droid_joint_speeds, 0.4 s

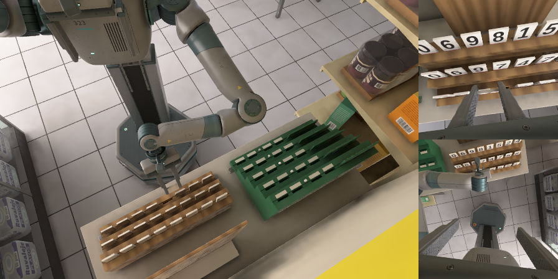R joints 134 10 -80 101 -44 96 -82, 359 52 643, 0 0 -100, 0 -100 0, 128. L joints 64 33 -84 120 41 -99 103, 579 150 149, 41 15 -90, 35 -94 0, 43. Torso joints 828. Base. Camera 867 235 1150, -42 7 -90, 14 99 1

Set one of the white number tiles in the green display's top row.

[0.00, 0.00, 0.00, 0.00, 0.00, 0.00, 0.00, 0.00, 0.08, 0.56, 0.12, 0.16, 0.17, 0.22, -0.32, 0.74, 0.001, 0.000, 0.000, 0.000]
